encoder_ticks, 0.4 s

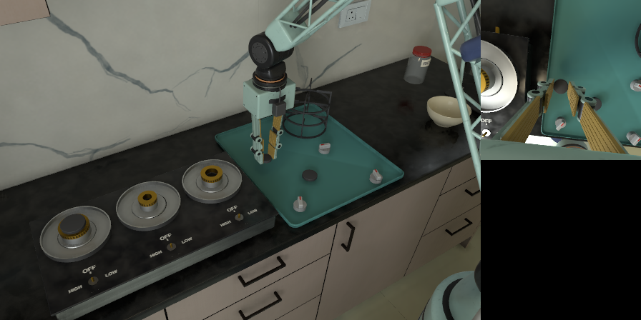R joints -16 26 112 0 42 16, 682 183 960, 1 0 -100, 0 -100 0, 34. Torso joints 21. Camera -103 714 1737, 66 -37 -65, -50 -87 -1
1869,2342,3319,2046,2525,2227,34,21

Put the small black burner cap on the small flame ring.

1802,2328,3249,2047,2616,2294,27,21
